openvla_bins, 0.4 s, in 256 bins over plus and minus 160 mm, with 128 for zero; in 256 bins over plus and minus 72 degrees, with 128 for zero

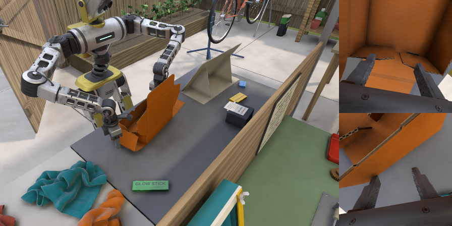R -259 139 1083, -1 77 64, 55 53 -64, 58. L -53 -62 1277, -2 77 64, -85 -35 39, 71. Base. Camera 1659, 0 -77 -64

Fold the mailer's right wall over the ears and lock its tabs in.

128 124 127 128 133 133 135 128 128 128 128 128 128 168 128 128 128
